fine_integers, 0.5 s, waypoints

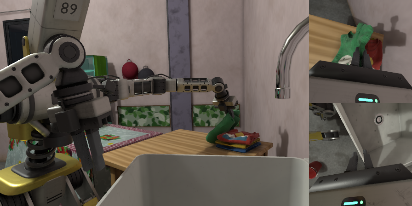R 390 -169 233, 12 12 -99, 98 17 14, 18. L 356 798 158, 12 57 -81, 99 -16 4, 8. Base. Camera 752 -482 400, -56 82 -12, 83 56 -5
39049,-16894,23333,19936,23916,2628,1835,35562,79780,15767,-20277,-17518,-6923,760,0,0,0

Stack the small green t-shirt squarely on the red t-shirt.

39040,-16926,23328,19937,23916,2630,1835,36104,79700,16241,-20265,-17540,-7016,424,-1,0,-1
